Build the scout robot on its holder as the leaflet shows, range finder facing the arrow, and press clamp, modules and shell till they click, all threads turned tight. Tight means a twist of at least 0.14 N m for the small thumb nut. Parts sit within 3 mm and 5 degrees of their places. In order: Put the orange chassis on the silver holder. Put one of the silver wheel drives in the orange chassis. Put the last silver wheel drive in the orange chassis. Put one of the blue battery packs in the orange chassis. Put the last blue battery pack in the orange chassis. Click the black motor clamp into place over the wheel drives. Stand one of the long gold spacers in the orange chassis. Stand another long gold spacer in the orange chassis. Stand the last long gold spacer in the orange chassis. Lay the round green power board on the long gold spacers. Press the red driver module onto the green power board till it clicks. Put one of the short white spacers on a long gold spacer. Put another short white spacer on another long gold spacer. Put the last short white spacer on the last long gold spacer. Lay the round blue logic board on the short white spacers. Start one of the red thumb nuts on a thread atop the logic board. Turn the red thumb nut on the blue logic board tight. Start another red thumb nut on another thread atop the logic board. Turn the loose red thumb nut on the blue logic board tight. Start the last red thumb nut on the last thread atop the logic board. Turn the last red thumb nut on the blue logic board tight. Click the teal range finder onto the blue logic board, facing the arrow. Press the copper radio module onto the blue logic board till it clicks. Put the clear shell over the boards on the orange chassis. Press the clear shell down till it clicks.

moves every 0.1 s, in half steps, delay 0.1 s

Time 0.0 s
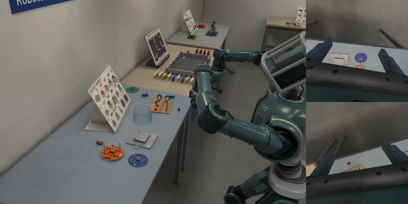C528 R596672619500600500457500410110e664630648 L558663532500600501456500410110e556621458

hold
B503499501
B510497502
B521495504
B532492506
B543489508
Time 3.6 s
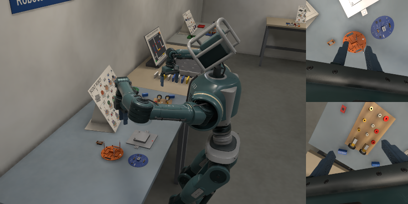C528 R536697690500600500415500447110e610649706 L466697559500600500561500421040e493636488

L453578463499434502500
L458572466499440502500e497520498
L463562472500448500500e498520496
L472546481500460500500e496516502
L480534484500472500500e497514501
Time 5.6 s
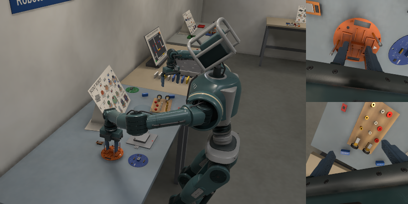C528 R537698691500600500414500449110e610649706 L454733551500600500594501466040e489650490

hold
hold
hold
L500498500500500500460
hold
L500500500
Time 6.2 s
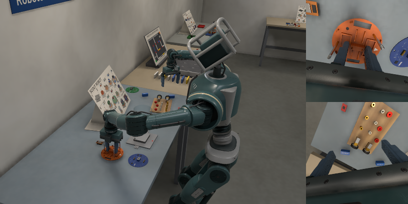C528 R537698691500600500414500449110e610649706 L454733551500600500594500466032e489650490

hold
L502490501
L505470503
L518458517
L538460536
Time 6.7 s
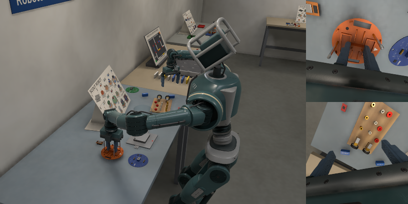C528 R537698691500600500414500449110e610649706 L454730551499600500594501466031e490648489

L558472554e493478522
L567482562e489482531
L571488566e487486537
L573490564e486490541
L571490566e486492546
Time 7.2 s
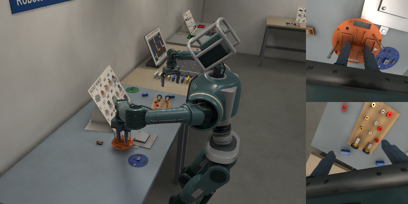C528 R537698691500600500414500449110e610650706 L471724566499600500594501466031e487644497

L571492566e486492553
L571492566e487492559
L569490562e489492563
L556500550
L535518531
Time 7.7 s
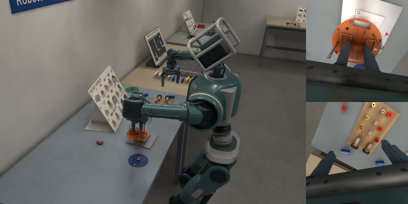C528 R537698691500600500414500449110e610649706 L489722582499600500594501466031e484642512

L517524514
hold
hold
hold
L499502502
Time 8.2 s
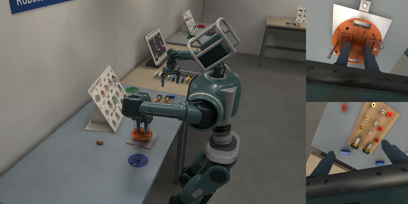C528 R537698691500600500414500449110e610649706 L493725585500600501594500466031e483644514

L499504504
L499510504
L499512502
L500512500
L500512500
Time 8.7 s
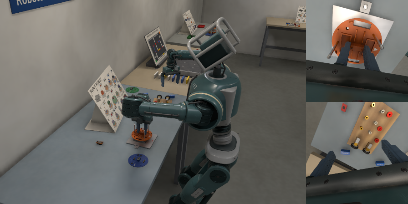C528 R537698691500600500414500449110e610649706 L492727586500600501594500466031e483646516

L500514500
L500516500
hold
hold
hold
L500502500500498500510
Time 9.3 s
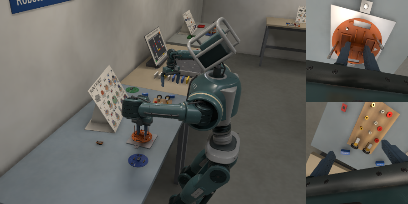C528 R537698691500600500414500449110e610649706 L492730586500600500594500466031e483647516

L500502500500498500506
L500502500500500500500
hold
hold
hold
R488514507500514500460 L500478500
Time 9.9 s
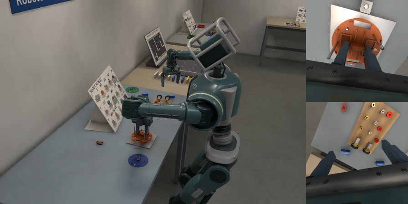C528 R537698691500600500414500449110e610649706 L492730586500600500594500467037e483647516

R474528516500530500460 L500458500
R459546528501546498460 L498446499
R448556534501558498500 L498444496500498500500
R444560537502562501460e446490502 L495440482500494500500
R448558534502560501460 L491440463500488500500e514462454
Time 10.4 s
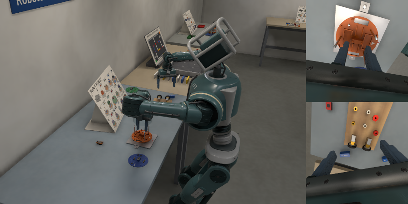C528 R527708697501600500401501483095e600648707 L492718585500600501595501467037e484640512

R458544527502550501460 L485452437500478500500
R470532519502536501460 L481466414498468499500
R483516510502518501460 L478476400499464497500
R493504503499506502460 L479480396500462500500
R498500499499500502467 L477480395500462500500
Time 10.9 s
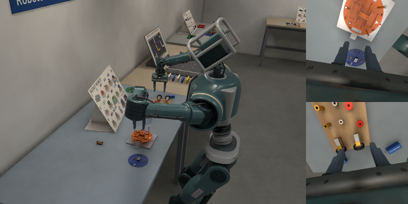C528 R519717702501600500401501516050e592648707 L487708565500600501600500492037e492637488

R500500500 L477480395498462499500
L476482397498462499500e561510413
L474482395498462499500
L474480395498462499500
L476482397497464501500
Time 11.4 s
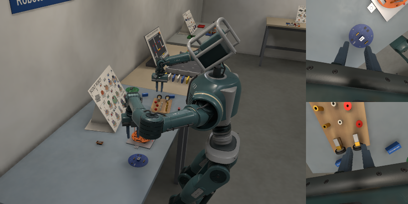C528 R519717702500600500401500516022e592648707 L481703537500600501596499526037e509642465

L475482398497464501500
L478482405498466499500
L481486424500472500500
L487490445499480502500
L491494470
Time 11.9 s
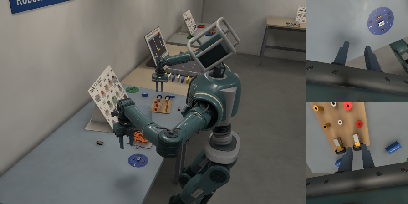C528 R519717702500600500401500516022e592648707 L475698514500600501585499553037e523649454

hold
L498500499498500499500
L499500502
hold
R500502500
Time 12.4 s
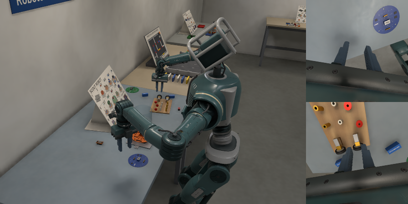C528 R519717702500600500401500516022e592647707 L475698511500600500583500556037e523649454

R501520496
R500540493500498500500
R500548493
R501544496502498501500
R501538498
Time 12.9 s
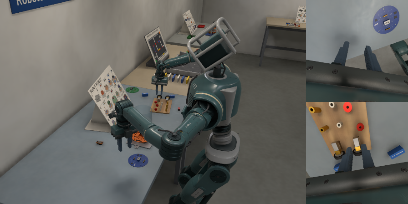C528 R519725701500600500401500515022e591650707 L475698511500600500583500556037e523649454

R503532499
R502520501
hold
hold
hold
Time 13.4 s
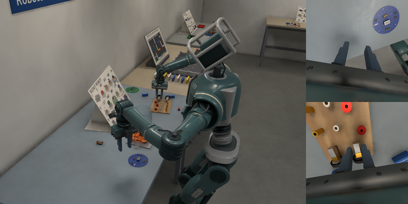C528 R519730701500600500401500515022e590651707 L475698511500600500583500555037e523649454

hold
R500500500500500500478
hold
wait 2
R500496500
R498478499
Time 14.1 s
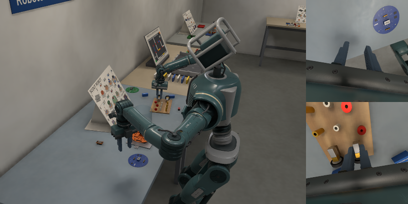C528 R519730701500600500401500515013e590651707 L475698511500600500583500555037e523649454

R498458496
R496446481
R490444462500502500500
R482456430501504498500
R478470405501504498500e457478492
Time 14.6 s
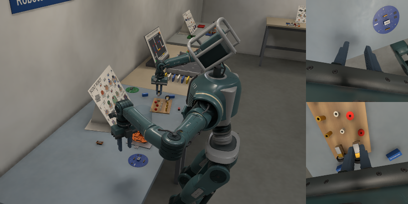C528 R517718693500600501401500516013e589648707 L475698512500600500583500555037e523649454

R475478394500504500500e449474490
R475478394498506499500
R477478395498506499500
R475478394500506500500 L500500500
R474478393499506502500
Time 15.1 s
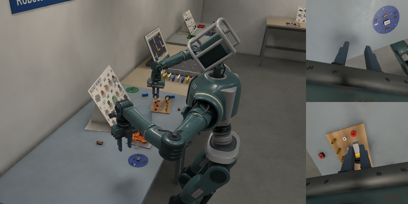C528 R511712665501600501402500521013e573642703 L475698512500600500583500555037e523649454

R475478394
R477478395500504500500e424474458
R475478394500506500500e421470449
R475476394500506500500
R475476394500506500500
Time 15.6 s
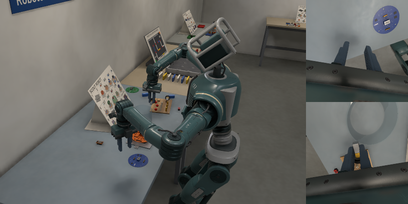C528 R505706637501600502403501526013e553636691 L475698511500600500583500555037e523649454

R475478394500506500500
R475478394
R475478394499504502500
R477478395499506502500e444482418
R477480395500506500500
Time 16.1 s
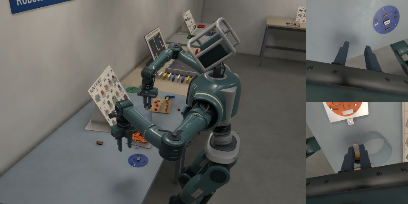C528 R498701609501600502405501530013e536632672 L475698511500600500583500555037e523649454

R478486400500504500500
R482512420500504500500
R488538443
R493552471
R498556489
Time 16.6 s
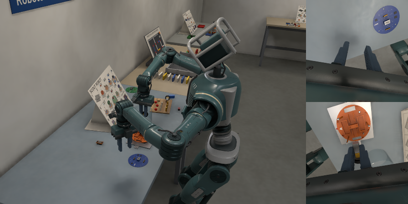C528 R494705591502600502406501533013e527635655 L475698511500600500583500555037e523649454

R498556499
R500554500
R500552500
R500546500
R500528500
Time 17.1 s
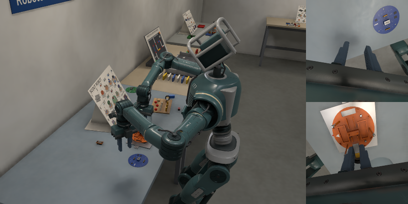C528 R494719590502600502406501533013e525643654 L475698511500600500583500555037e523649454

hold
hold
hold
R504508498
R506514495500498500500
R506512495
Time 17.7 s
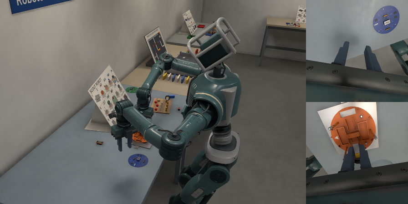C528 R495722590502600502406501533013e524644654 L475698511500600500583500555037e523649454

hold
hold
R500500500
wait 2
R500502500
R500504500
R500508500500498500500
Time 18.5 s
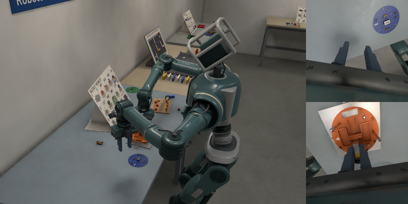C528 R495723590502600502405501532013e524644654 L475698511500600500583500555037e523649454

R500514500
R500520500
R500524500
R500522500
R500518500
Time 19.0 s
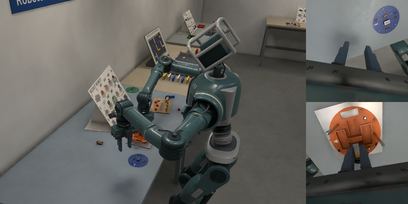C528 R495728590502600502405501531013e524647653 L475698511500600500583500555037e523649454

R500510500e499498497
R500504500
hold
hold
R500502500500500500510
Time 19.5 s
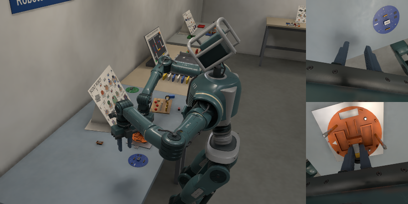C528 R495729590501600502405501531013e524647652 L475698511500600500583500555037e523649454

R500502500500500500506
hold
hold
hold
hold
R500478500
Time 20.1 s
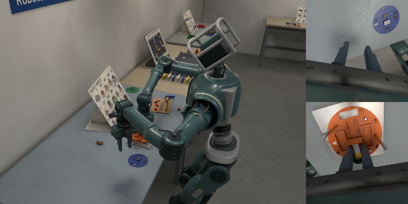C528 R495729590501600502405501531019e524647652 L475698511500600500583500555037e523649454

R500458500
R499446502
R502446504500504500500
R504442515500512500500
R511444530498524499500
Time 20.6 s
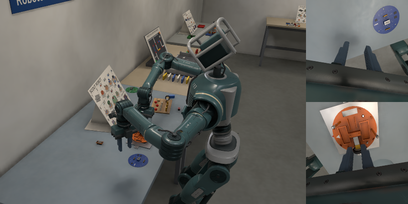C528 R496716591501600502406501535019e526640655 L475698511500600500583500555037e523649454

R519462557500544500500
R528480580500562500500
R533494597500574500500
R535500601500578500500e559480584
R537504602500580500500e566484581
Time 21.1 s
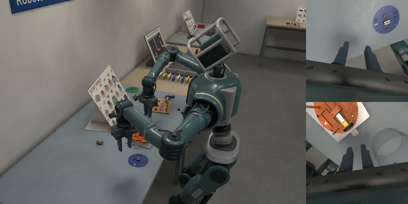C528 R503711612501600501439500579019e537634674 L475698511500600500583500555037e523649454

R538504601500580500500e571490577
R537504602500580500500e576494573
R535502601500580500500e580494567
R536502604500580500500
R536502604501580498500
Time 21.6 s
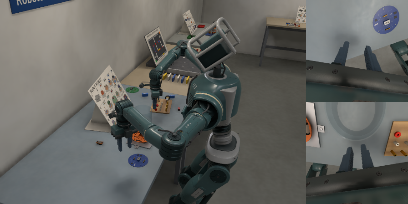C528 R512712638500600499507501600019e558632693 L475698511500600500583500555037e523649454

R536504604501580498500
R535502601503578499500
R537504602502580501500
R537502602500580500500e597534532
R537504602501580498500e590540525
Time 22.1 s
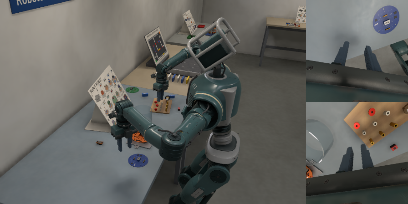C528 R522712665500600499572501569019e584638705 L475698511500600500583500555037e523649454

R536502604503578499500e584536516
R536504604503580499500e584538511
R536504600501578498500
R534504593501572498500
R527504581503562499500
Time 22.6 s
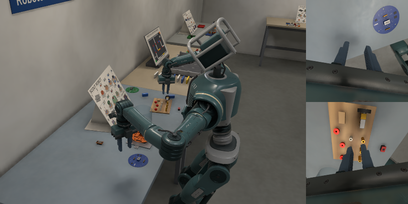C528 R531713691500600499600500506019e604648707 L475698511500600500583500555037e523649454

R519514557503544499500
R512526535501524498500
R504522515500510500500
hold
hold
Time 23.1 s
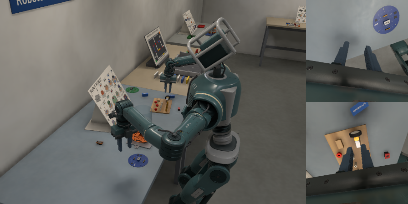C528 R534717700500600500599500483019e608650707 L475698511500600500583500556037e523649454

hold
hold
hold
R501520496500500500503
R498542492
R498552492501498498500
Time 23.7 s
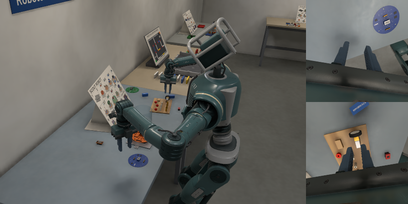C528 R534721699500600500599500484022e607650707 L475698511500600500583500555037e523649454

R499546494
R502540497
R500532500
R500518500
R500506500
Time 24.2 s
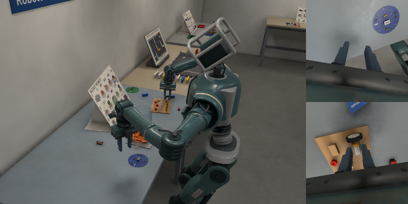C528 R533731698501600500599499485022e604651707 L475698511500600500583500555037e523649454

hold
hold
R501498503
R501496503
hold
hold
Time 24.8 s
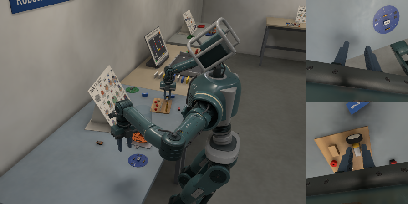C528 R534730699500600500599500484022e604651707 L475698511500600500583500555037e523649454

hold
R500500500500500500478
hold
hold
hold
hold
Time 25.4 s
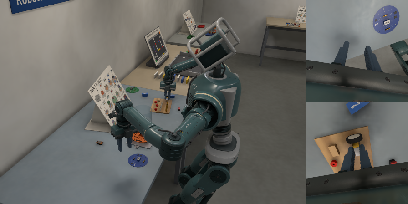C528 R534730699500600500599500484013e604651707 L475698511500600500583500555037e523649454

hold
R500488500
R500470500
R498452499
R498446499
R499444497500498500500
R498442492500496500500
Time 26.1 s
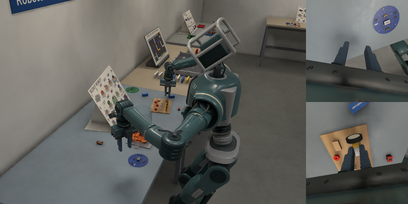C528 R533720699500600500599500485013e607651707 L475698511500600500583500555037e523649454

R491444474500484500500
R480452450500464500500
R471466425500446500500
R466482407498434499500
R465492399498428499500
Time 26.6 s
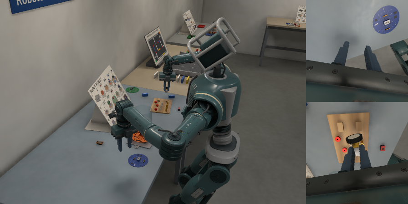C528 R529708686500600501599500515013e599647707 L475698511500600500583500555037e523649454

R463496398500428500500
R463496395499428502500e412474486
R463496395497426501500e411468481
R463494398497426501500
R463494398500426500500
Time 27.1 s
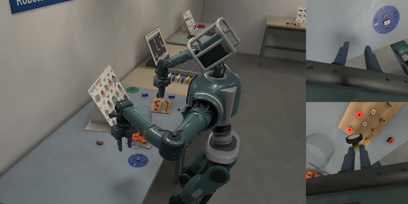C528 R520707659500600500568500573013e577640703 L475698511500600500583500555037e523649454

R463494395499426502500
R463496395497426501500
R464496396498428499500
R463494398500428500500e410488436
R463494398499428502500e418490432
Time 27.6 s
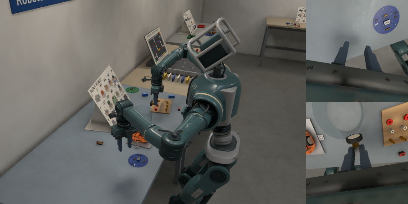C528 R510706632501600500508500600013e551637690 L475698511500600500583500555037e523649454

R463494398499426502500
R464496396500426500500
R463496398500426500500
R463496398497426501500
R463494398497428501500
